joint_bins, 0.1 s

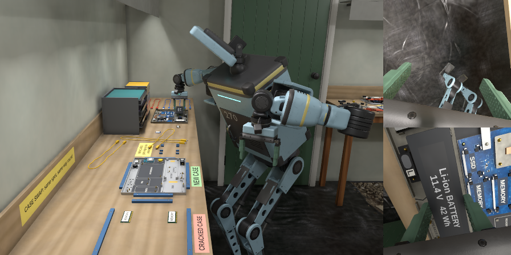R joints 114 131 -100 67 99 -78 -124, -27 -808 46, 0 0 -100, 85 -52 0, 52. L joints 137 90 -93 135 -80 100 -106, 334 389 153, 0 0 -100, 47 -88 0, 110. Torso joints 364. Base. Camera 1121 1215 591, -50 -82 -28, -85 52 1

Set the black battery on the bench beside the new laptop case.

124 134 132 148 127 129 142 109 128 128 128 128 128 128 128 255 128 128 128 128
